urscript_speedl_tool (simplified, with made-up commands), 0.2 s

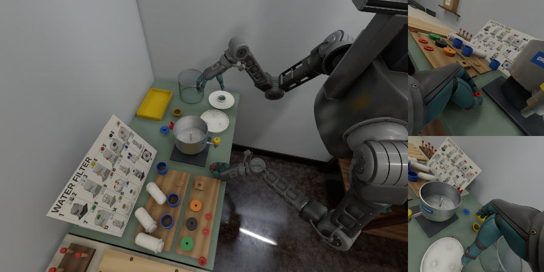R 56 605 691, 0 100 0, -99 0 -16, 96, tips 15 -12 123, 21 106 124, 4 106 125, -13 107 122. L 77 862 404, -64 51 57, 67 1 74, 3, tips 18 -34 123, 16 -60 123, 6 -43 68, -10 -40 60. Base. Camera 1638, 3 82 57, 100 -3 0

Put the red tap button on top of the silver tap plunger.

right: speedl(in_tool([0.000, 0.000, 0.000, 0.00, 0.00, 0.00]), a=5)
right: rq_move(0)
right: set_thumb([0.000, 0.000, 0.000])
right: set_index([0.000, 0.000, 0.000])
right: set_middle([0.000, 0.000, 0.000])
right: set_ring([0.000, 0.000, 0.000])
left: speedl(in_tool([0.000, 0.000, 0.000, 0.00, 0.00, 0.00]), a=5)
left: rq_move(255)
left: set_thumb([-0.001, -0.007, -0.004])
left: set_index([0.004, 0.005, 0.000])
left: set_middle([0.000, 0.000, -0.009])
left: set_ring([-0.001, -0.005, -0.009])
set_base([0.000, 0.000, 0.00])
